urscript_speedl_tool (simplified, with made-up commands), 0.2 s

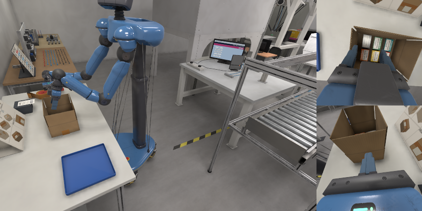R -825 705 1198, 46 47 -75, -85 0 -53, 0. L -673 643 963, -32 94 -14, -51 -4 86, 68. Base. Camera 870, 3 53 85, 100 -6 0

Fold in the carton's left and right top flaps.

right: speedl(in_tool([0.000, 0.000, 0.000, 0.00, 0.00, 0.00]), a=5)
right: rq_move(255)
left: speedl(in_tool([0.017, -0.104, -0.042, 0.15, 0.24, 0.03]), a=5)
left: rq_move(0)
set_base([0.000, 0.000, 0.00])
